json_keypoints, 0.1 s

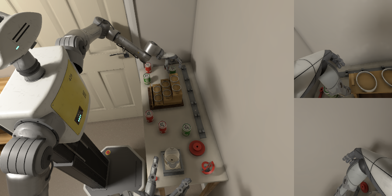R 476 -255 1266, 54 84 1, 78 -49 -38, 104, tips 9 -10 133, 25 112 135, 7 113 135, -11 113 131. L 560 509 971, 20 -25 -95, -91 -40 -9, 70, tips 12 -8 134, 25 -93 136, 7 -94 136, -11 -44 71. Base. Camera 464 -420 1894, -8 60 -80, 99 0 -11
{"right": {"points": [411.7, -356.4, 1265.4, 428.1, -224.7, 1290.0, 524.5, -285.9, 1242.4], "thumb": [8.8, -9.9, 133.1], "index": [24.9, 112.2, 134.9], "middle": [6.5, 112.7, 135.3], "ring": [-11.4, 113.1, 131.3]}, "left": {"points": [535.2, 539.6, 1084.3, 518.6, 491.2, 966.8, 600.6, 527.0, 974.9], "thumb": [11.5, -7.7, 134.0], "index": [25.3, -93.4, 135.5], "middle": [6.6, -93.9, 135.7], "ring": [-10.7, -43.5, 71.0]}, "base": [0.0, 0.0, 0.000]}

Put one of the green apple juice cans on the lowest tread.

{"right": {"points": [411.4, -356.3, 1265.4, 427.8, -224.6, 1290.2, 524.2, -285.8, 1242.5]}, "left": {"points": [523.5, 566.3, 1074.8, 520.2, 509.0, 960.2, 596.9, 555.1, 970.4], "thumb": [11.1, -8.2, 134.0], "index": [25.3, -93.6, 135.5], "middle": [6.6, -94.0, 135.8], "ring": [-10.7, -43.0, 70.7]}}
